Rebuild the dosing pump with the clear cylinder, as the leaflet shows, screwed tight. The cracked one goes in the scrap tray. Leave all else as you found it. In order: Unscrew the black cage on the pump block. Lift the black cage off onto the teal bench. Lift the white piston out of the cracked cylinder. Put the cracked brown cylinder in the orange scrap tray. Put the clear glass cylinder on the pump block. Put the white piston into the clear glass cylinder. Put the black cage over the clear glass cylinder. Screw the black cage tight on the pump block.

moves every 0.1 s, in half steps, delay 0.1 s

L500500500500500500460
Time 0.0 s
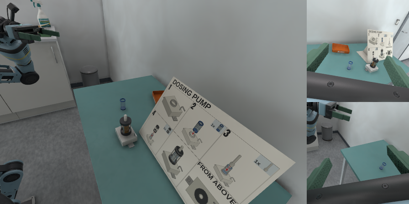C536 R395535338509529595590456505110e438574259 L389543413600507493494494400110e316610443

R500500500502508527500 L508510491504500509460
R500500500505522570460 L521522478508502524460
R515512495502528575460 L529530469512502534474
R537532490489524547460 L530534467512502536500
R551546487479520525500 L530534467512504536500
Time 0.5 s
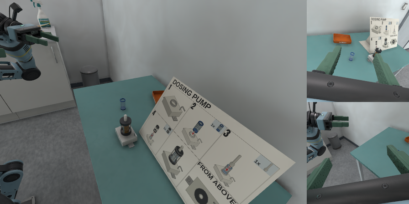C536 R399538337511534593599498489101e438575258 L395549407596528494493500400065e322601444

R556552486475522517460 L529534469512504536500
R557552484475524517460 L528534468512504536500e534444498
R556554483476524516462 L528534468512506536500e525434502
R554556482476524516500 L528532468512506536500e519426503
R553556484476524516500e492498460 L526532469511506535500e516424501
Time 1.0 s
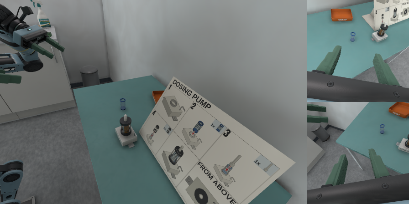C536 R414552333522556580594509467034e436578250 L402558399581559495487509401065e331584444

R551556483477526514500e492492457 L526532469511508535500e518426495
R551556483478526512500e493496470 L525532468510508537500e526434486
R548558483478526512500e494496475 L525532468510508537500e531440477
R548560483478528512500e493490474 L525532468508510536500e533440474
R546560484479530510500e495492482 L525530468508510536500e531438470
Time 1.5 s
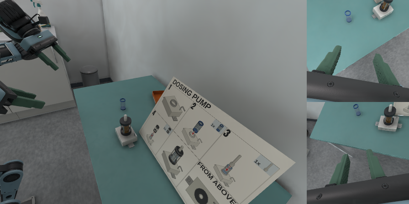C536 R427568328531574559582511443034e434577241 L409567390556583496476512404065e338566439

R543560485479530510500e497494486 L525528468508510536500e534438465
R541562484480530509500e496490488 L524528470506510535500e537450457
R540564482480530506500e498488489 L524528470506510535500e540456452
R537560483480530506500e499492497 L522528469505510537500e537454445
R533556485482528505500e501496503 L522526469505510537500e537452438
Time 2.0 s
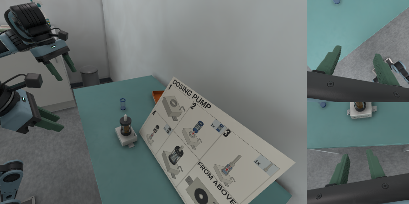C536 R438585324538586534562503422034e433575238 L416574382525597498463508408065e348552427

R523540491488520504500e501498503 L524526470504510535500e542462430
R510518495e500498500 L524526470504510535500e547476423
L517518477503508525500e533486440
R500500500 Le514494474
hold
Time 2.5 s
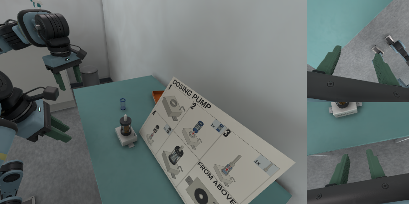C536 R441590322539588526555500416034e434574239 L420579375500600500455500411065e356546411

hold
hold
B504498497
B514494491
B527487482
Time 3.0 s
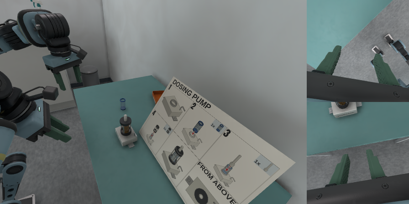C536 R443590321540588525554500416034e435574237 L422579374501600500454501411065e360546411

B539481474
B548477469
B553475466
B553474465
B550475466
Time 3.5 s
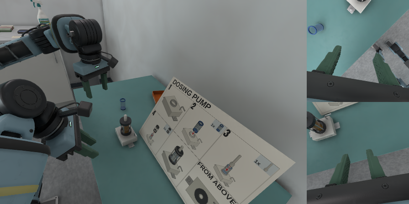C536 R472590308542588521544500410034e454574225 L458580363500600500444500417065e399546406

B543479470
B533484477
B521490486
hold
hold
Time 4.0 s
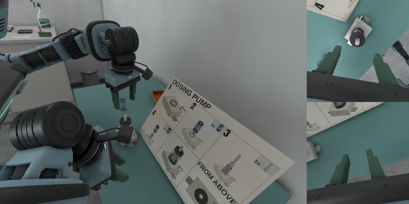C536 R489591296543589518537500407034e465574216 L479580352500600500438500421065e423546401

hold
hold
hold
hold
hold
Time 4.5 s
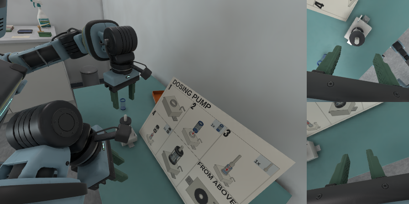C536 R488590297543588518537500407034e464574216 L478579353500600500438500421065e422546401

L500504500
L502530501
L501558503
L501574503500502500500
L500578500
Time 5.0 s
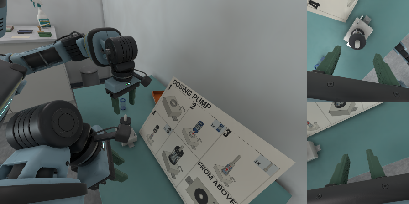C536 R488590297543588518538500407034e464574216 L478590353500600500438500422065e423552404

L500582500
L502580501
L499570502
L500556500500502500500
L500532500
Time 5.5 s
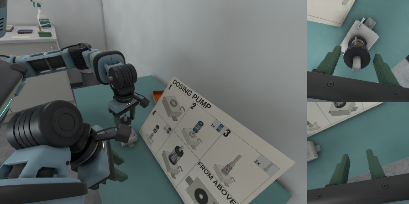C536 R488590297543588518537500407034e464574216 L479609353500600500438500422065e424562407

L500510500
hold
L500500500500500500460
L500500500500500500460
L500500500500500500460
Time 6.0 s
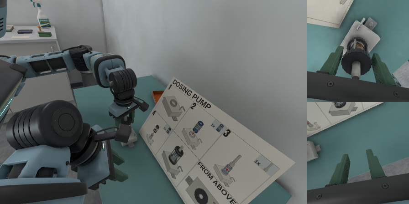C536 R488590297543588518537500407034e464574216 L479611354500600501437501422044e424562407

L497500497498500499460
L497500497500500500490
L497500497500500500490
L497500497500502500490
hold
hold
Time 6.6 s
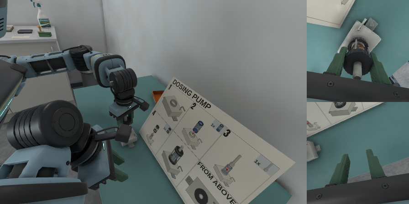C536 R488590297543588518537500407034e464574216 L479611354501600500438500421043e424563407

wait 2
L497500497500460500500
L497500497500418500500
L499500497501398498500
L499500497501394498500e499486497
L497500497501394498500
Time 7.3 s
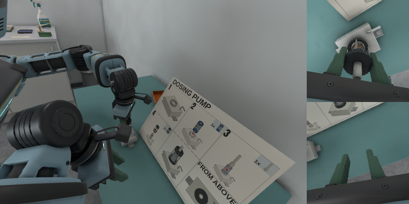C536 R488590297543588518537500407034e464574216 L479610354499600500500500400043e424561407

L497500497501396496500
L497500497501398496500
L497500497501398498500
L497500497501396498500
L498500495499396497500
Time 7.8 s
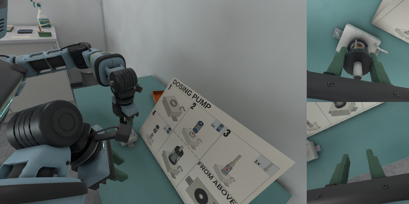C536 R488590297543588518537500407034e464574216 L479610354500600500582500442043e424559407

L498500495499396497500
L500500496499396497500e497484497
L500500496499396497500
L500500496499404497500
L500500496499440497500
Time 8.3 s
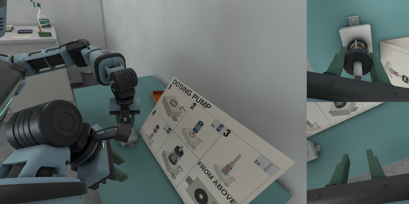C536 R488590297543588518537500407034e464574216 L479610354499600500595501531043e424556406

L500500496499476497500
hold
hold
L501500496501500498514
hold
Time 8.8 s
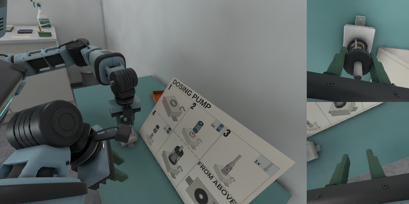C536 R488590297543588518537500407034e464574216 L479610354499600500591501541044e424556406

hold
hold
L500500500499508497500
L500500500500548500500
L500500500501588503500
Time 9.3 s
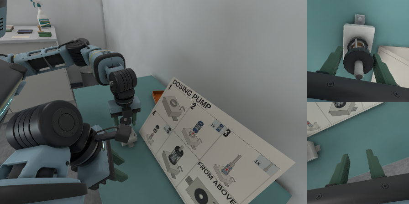C536 R488590297543588518537500407034e464574216 L479610353500600500596500527057e424556406

L500500500501608503500
L500500500500612500500
L500500500499614502500
L500500500501612503500
L500500500502612501500
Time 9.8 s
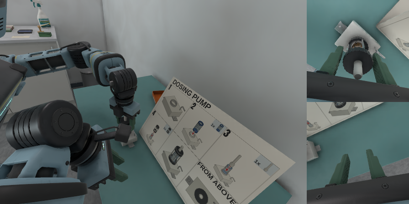C536 R488590297543588518537500407034e464574216 L479610353500600500573500432057e424559407

L500500500502614501500
L499500502501614503500
L500500500501612503500
L500500500499612502500
L500500500499612502500
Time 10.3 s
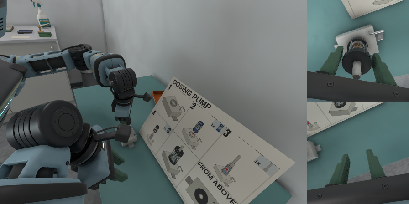C536 R488590297543588518537500407034e464574216 L479610353500600500478500403057e424562407

L500500500501612503500
L500500500502612501500
L500500500499614502500
L500500500499614502500
L500500500501612503500
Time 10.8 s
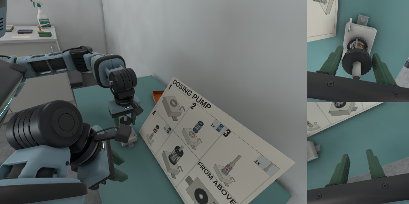C536 R488590297543588518537500407034e464574216 L479610353500600500404500471057e425564407

L500500500502612501500
L500500500502614501500
L500502500501614503500
L500502500501612503500
L500500500499612502500
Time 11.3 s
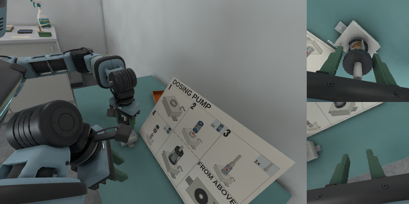C536 R488590297543588518537500407034e464574216 L479611353500600501427500568057e425565407

L500498500499612502500
L500500500501612503500
L502500501502612501500
L502500501502606501500
L499500502501568503500
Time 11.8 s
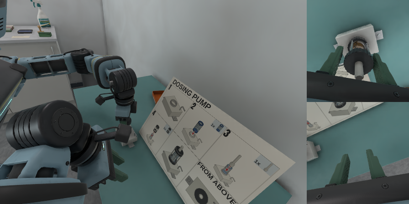C536 R488590297543588518537500407034e464574216 L479610354501600500520500598057e425566407

hold
hold
L501500498500500500460
L501500498500500500460
L500500500500500500460
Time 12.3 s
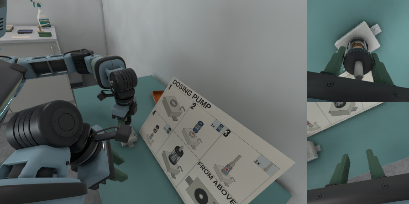C536 R488590297543588518537500407034e464574216 L479610354500600500531500595044e425566407

L498500499500500500490
L498500499501492498490
L498500499501456498490
L499500497499418497500e500490500
L501500498499398497500
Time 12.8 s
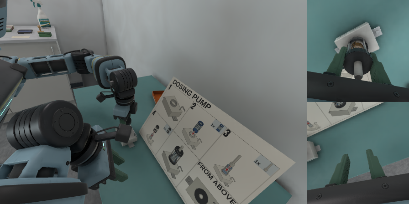C536 R488590297543588518537500407034e464574216 L479610354500600500501500600043e425566407

L498500499499394497500
L498500499501394498500
L499500497501394498500
L499500497499394497500
L501500498499394497500
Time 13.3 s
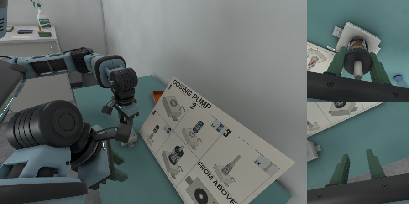C536 R488590297543588518537500407034e464574216 L479610354500600500417500556043e425565407

L501500498499394497500
L501500498500394496500e497488503
L501500498500394496500
L501500498500394496500
L501500498501394496500
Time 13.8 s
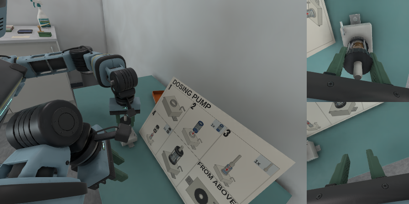C536 R488590297543588518537500407034e464574216 L479610354499600500407499463043e425563407

L501500498501394496500
L501500498501394496500
L501500498501394496500
L500500500501394496500
L502500501501396496500e497486501
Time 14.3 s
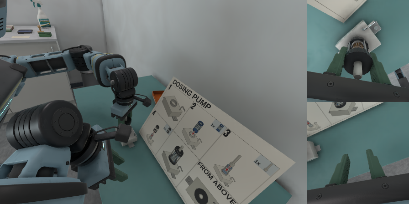C536 R488590297543588518537500407034e464574216 L479610354499600499479499402043e424562407

L502500501501396496500
L502500501503394497500
L502500501503394497500
L500500500501394498500
L500500500501394498500
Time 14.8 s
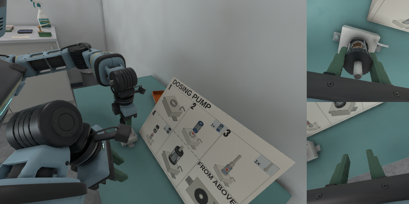C536 R488590297543588518537500407034e464574216 L479610354500600500569500428043e424560407

L500500500501394498500
L500500500501394498500e498486499
L502500501501394498500
L502500501501394496500
L502500501501402496500
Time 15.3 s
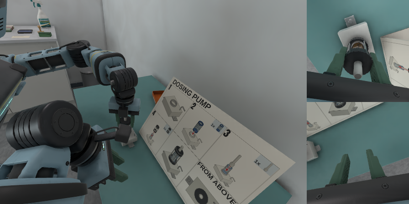C536 R488590297543588518537500407034e464574216 L479610354499600500598501518043e424557406

L500500500501438496500
hold
hold
hold
L500500500501500498514
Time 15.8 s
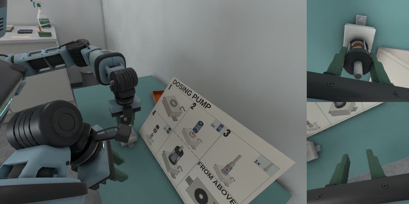C536 R488590297543588518537500407034e464574216 L479610354499600500590501544043e424556406

hold
hold
hold
L502500501501526498500
L502500501500570500500
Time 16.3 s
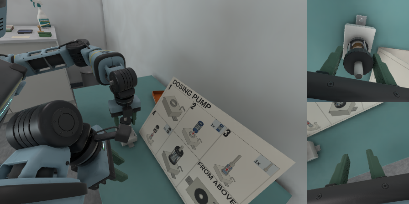C536 R488590297543588518537500407034e464574216 L479610353500600500593500537057e424557407

L500500500499600502500
L500500500501610503500
L500500500502612501500
L500500500500614500500
L500500500501614503500
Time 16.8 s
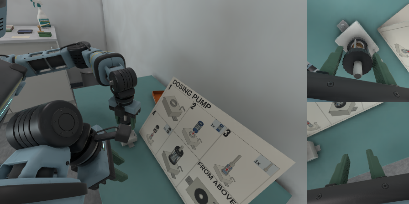C536 R488590297543588518537500407034e464574216 L479610354501600500582499443057e424559407

L500502500501612503500
L500500500501612503500
L500500500499612502500
L500500500499614502500
L500500500502614501500
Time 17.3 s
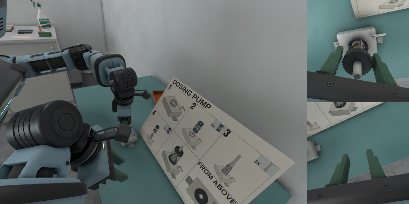C536 R488590297543588518537500407034e464574216 L479610354500600500491500400057e424562407

L500500500502612501500
L500500500501612503500
L500500500499612502500e499500502
L500500500499614502500
L500500500501614503500
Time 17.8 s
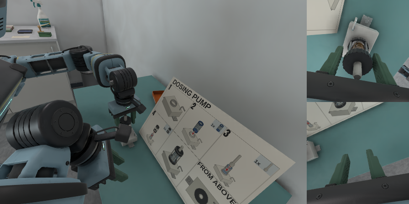C536 R488590297543588518537500407034e464574216 L479610354500600500409500458057e424563407

L500502500501612503500
L500500500500612500500
L500500500500612500500
L500500500501612503500
L498500499501614503500
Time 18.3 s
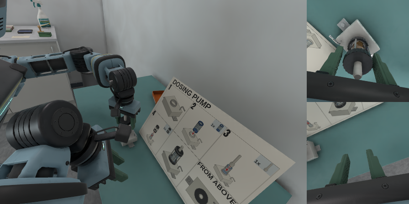C536 R488590297543588518537500407034e464574216 L479610354500600500418500557057e425565407

L500500500501614503500
L500500500501612503500
L500500500501612503500
L500500500500612500500
L500500500500588500500
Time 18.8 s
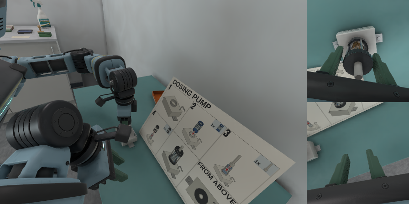C536 R488590297543588518537500407034e464574216 L479610354500600500508500600057e425566407

L500500500502544501500
hold
hold
L500500500500500500460
L500500500500500500460
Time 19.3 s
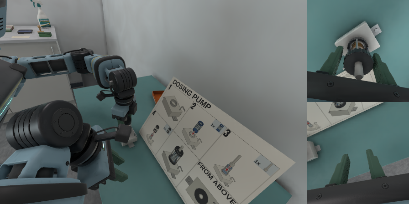C536 R488590297543588518537500407034e464574216 L479610354500600501528499596052e425566407

L500500500500500500460
L500500500500500500490
L500500500500474500490
L500500500498430499490
L500500500499398497500
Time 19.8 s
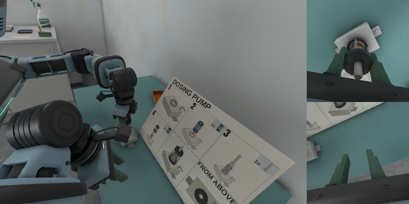C536 R488590297543588518537500407034e464574216 L479610354500600500505500600043e425566407

L500500500499388497500e500490500
L500500500499388497500
L500500500499388497500
L500500500499386497500
L500500500499386497500
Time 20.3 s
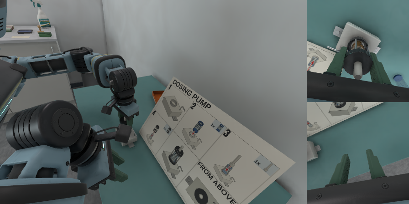C536 R488590297543588518537500407034e464574216 L479610354500600501416500554043e425564407

L500500500499388497500
L500500500499388497500
L500500500500386496500e496492505
L500500500500386496500
L500500500500388496500
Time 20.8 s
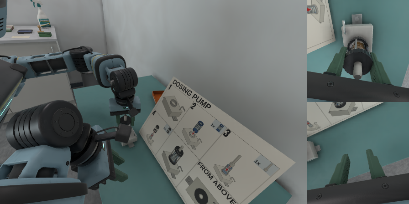C536 R488590297543588518537500407034e464574216 L479610354499600500411499454043e425563407

L500500500500388496500
L500500500500388496500e496488505
L500500500501388496500
L499500502501386496500
L499500502501386496500
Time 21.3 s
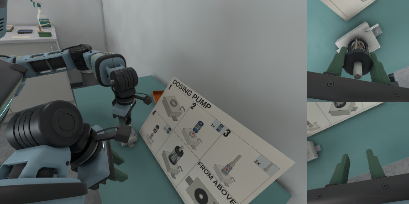C536 R488590297543588518537500407034e464574216 L479610354499600499484499401043e424562407

L499500502503388497500
L500500500503388497500
L500500500501386496500
L500500500501386498500e499486497
L500500500501388498500
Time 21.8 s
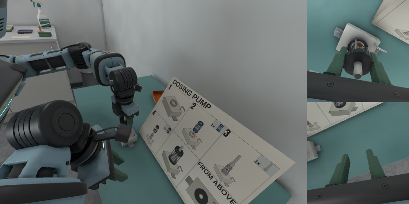C536 R488590297543588518537500407034e464574216 L479610354500600500578500437043e424560407

L500500500501388498500
L500500500499386497500
L500500500499386497500
L500500500500412496500
L500500500501458496500
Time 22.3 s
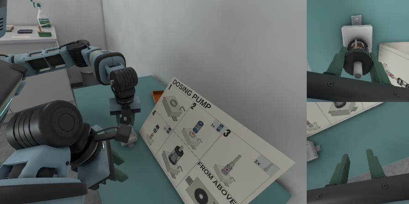C536 R488590297543588518537500407034e464574216 L479610354499600500592501539043e424557407

L500500500501488498500
hold
hold
L500500500501502498514
hold
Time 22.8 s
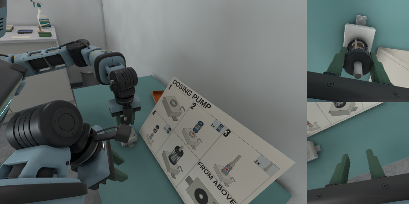C536 R488590297543588518537500407034e464574216 L479610354499600500590501544048e424557407

L500500500501500498500
hold
L502500501500524500500
L502500501500570500500
L500500500502602501500
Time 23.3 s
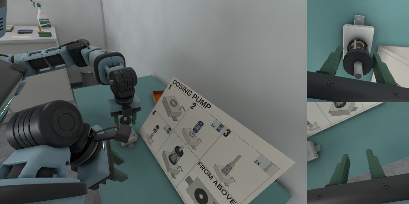C536 R488590297543588518537500407034e464574216 L479610354500600500598500522057e424557407

L498500499501612503500
L500500500501612503500
L500500500499612502500
L500500500499612502500e499500502
L500502500502614501500
